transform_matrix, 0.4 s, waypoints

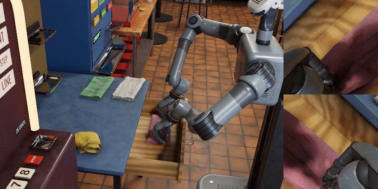R 457 -152 657, -13 -1 -99, 99 5 -13, 0, tips 15 37 124, 24 52 125, 6 52 125, -13 48 121. L 454 48 653, -13 3 -99, -99 9 13, 0, tips 16 -36 124, 24 -52 125, 6 -51 125, -13 -48 121. Base. Camera 403 1498 1705, 10 -87 -48, -99 -14 3
right matrix: -0.047 0.990 -0.135 0.457 0.999 0.047 -0.006 -0.152 0.000 -0.135 -0.991 0.657; gripper: 0.000; thumb: 0.015 0.037 0.124; index: 0.024 0.052 0.125; middle: 0.006 0.052 0.125; ring: -0.013 0.048 0.121
left matrix: -0.091 -0.987 -0.131 0.454 -0.996 0.087 0.034 0.048 -0.022 0.134 -0.991 0.653; gripper: 0.000; thumb: 0.016 -0.036 0.124; index: 0.024 -0.052 0.125; middle: 0.006 -0.051 0.125; ring: -0.013 -0.048 0.121
base: 0.000 0.000 0.000

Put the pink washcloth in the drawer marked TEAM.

right matrix: -0.048 0.990 -0.135 0.448 0.999 0.047 -0.006 -0.152 0.000 -0.135 -0.991 0.655; gripper: 0.040; thumb: 0.017 0.016 0.123; index: 0.026 0.077 0.124; middle: 0.006 0.076 0.124; ring: -0.015 0.074 0.121
left matrix: -0.091 -0.987 -0.132 0.445 -0.996 0.087 0.034 0.048 -0.022 0.134 -0.991 0.651; gripper: 0.038; thumb: 0.017 -0.016 0.123; index: 0.026 -0.076 0.124; middle: 0.006 -0.071 0.123; ring: -0.015 -0.075 0.122
